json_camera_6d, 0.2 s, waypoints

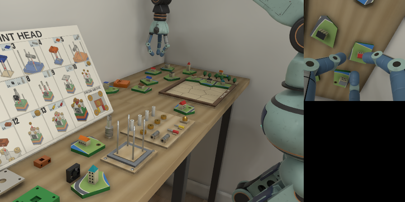R 27 -230 1338, -6 93 35, -77 -27 58, 32, tips 0 -24 147, 21 12 147, -21 12 147. Base. Camera 380, 7 -93 -36
{"arm": {"position": [0.027, -0.230, 1.338], "rotation": [-0.634, 0.236, -0.736, -0.770, -0.272, 0.577], "gripper": 0.032, "thumb": [0.000, -0.024, 0.147], "index": [0.021, 0.012, 0.147], "middle": [-0.021, 0.012, 0.147]}, "base": [0.000, 0.000, 0.000]}

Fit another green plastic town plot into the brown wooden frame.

{"arm": {"position": [0.012, -0.233, 1.345], "rotation": [-0.584, 0.259, -0.770, -0.809, -0.264, 0.525], "gripper": 0.032, "thumb": [0.000, -0.024, 0.147], "index": [0.022, 0.012, 0.147], "middle": [-0.021, 0.012, 0.147]}, "base": [0.000, 0.000, 0.000]}
